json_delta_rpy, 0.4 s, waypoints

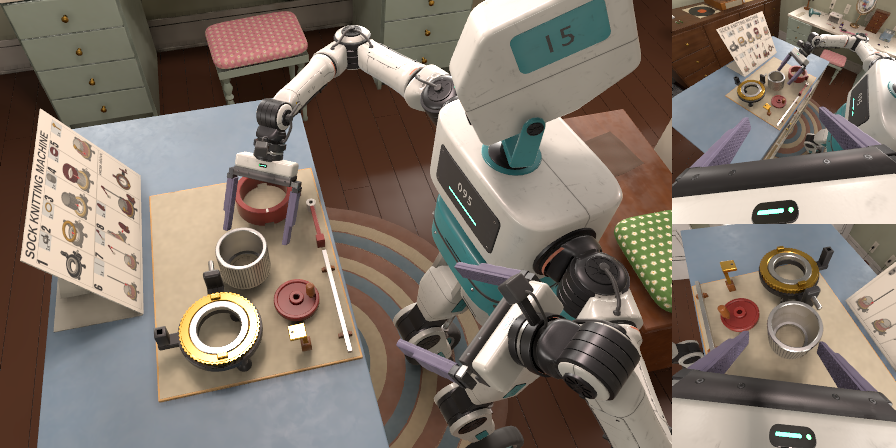R 490 -245 106, 41 49 -77, 77 -64 0, 128. L 338 228 430, 22 -73 -64, -86 -45 22, 128. Base. Camera 612 559 1161, -22 -57 -79, -93 38 -2

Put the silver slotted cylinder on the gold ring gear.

{"right": {"position": {"x": 21.0, "y": 24.3, "z": -38.2}, "rotation": {"roll": -0.1, "pitch": -0.3, "yaw": -0.2}}, "left": {"position": {"x": -0.1, "y": 0.2, "z": 0.2}}}
